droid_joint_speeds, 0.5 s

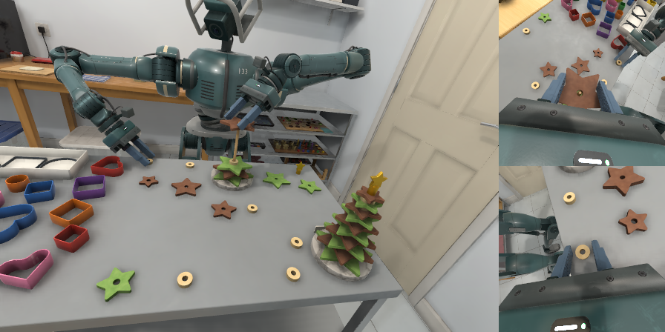R joints 109 90 -122 124 -57 52 -65, 346 -244 818, 11 70 -71, 99 -15 1, 37. L joints 125 41 -108 119 -72 39 11, 428 7 996, 30 -64 -70, -91 -42 0, 59. Torso joints 256. Base. Camera 1021 -86 1205, -84 22 -50, 17 98 15

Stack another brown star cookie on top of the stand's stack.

[0.00, 0.00, 0.00, 0.00, 0.01, 0.00, -0.01, 0.72, -0.20, -0.06, -0.34, 0.12, -0.61, -0.39, 0.33, 0.49, -0.002, 0.000, 0.000, 0.000]
